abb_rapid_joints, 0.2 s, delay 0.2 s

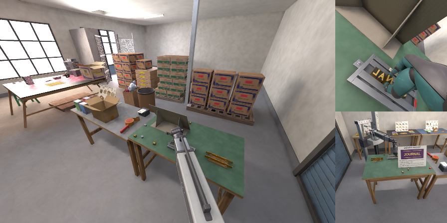R joints 8 87 89 -21 -63 43, 687 -137 44, -6 7 -100, 70 -71 -9, 4, tips 16 30 122, 15 65 123, 7 33 70, -8 29 64, -17 31 56. Torso joints 582. Base. Camera 41 146 786, 83 -23 -51, -27 -96 0
MoveAbsJ [8.3,87.2,89.2,-20.9,-62.6,42.9], vmax, fine, tool0;
g_MoveTo 4.0;
Set_thumb [15.5,29.7,121.6];
Set_index [15.3,64.9,122.6];
Set_middle [6.8,32.6,69.8];
Set_ring [-7.5,28.9,63.9];
Set_little [-16.9,31.5,56.4];
Set_torso [581.9];
Set_base [0.0,0.0,0.0];

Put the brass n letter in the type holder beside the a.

MoveAbsJ [7.3,85.9,79.1,-24.7,-58.9,46.1], vmax, fine, tool0;
g_MoveTo 0.0;
Set_thumb [17.0,44.0,116.6];
Set_index [17.2,49.8,118.7];
Set_middle [6.8,32.7,69.4];
Set_ring [-7.7,29.2,62.8];
Set_little [-16.5,31.5,56.9];
Set_base [0.1,0.2,0.0];
